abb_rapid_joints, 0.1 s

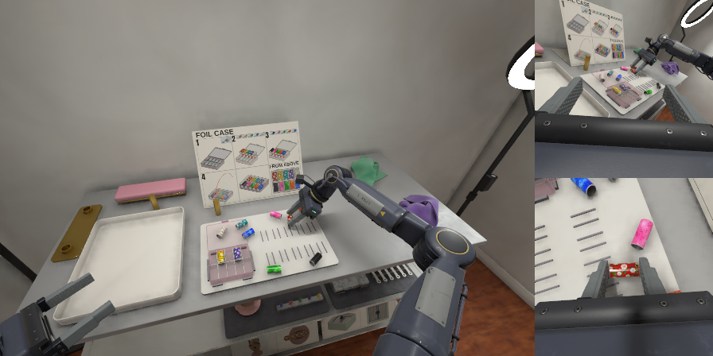R joints 50 69 79 73 126 -73 -60, 588 -232 801, 14 58 -80, 97 -23 0, 40. L joints 59 3 5 131 67 85 45, 340 254 967, 63 -78 -7, -74 -62 24, 110. Torso joints 387. Base. Camera 56 -20 1414, 77 -18 -61, -23 -97 0
T_ROB_R: MoveAbsJ [50.0,69.4,78.6,73.1,125.5,-72.8,-60.2], vmax, fine, tool0;
T_ROB_R: g_MoveTo 40.5;
T_ROB_L: MoveAbsJ [59.1,2.9,4.5,131.3,67.1,85.3,45.5], vmax, fine, tool0;
T_ROB_L: g_MoveTo 110.0;
Set_torso [387.0];
Set_base [0.0,0.0,0.0];

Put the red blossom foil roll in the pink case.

T_ROB_R: MoveAbsJ [49.3,67.9,79.4,72.9,126.5,-74.0,-59.0], vmax, fine, tool0;
T_ROB_R: g_MoveTo 36.5;
Set_base [0.2,0.2,0.0];
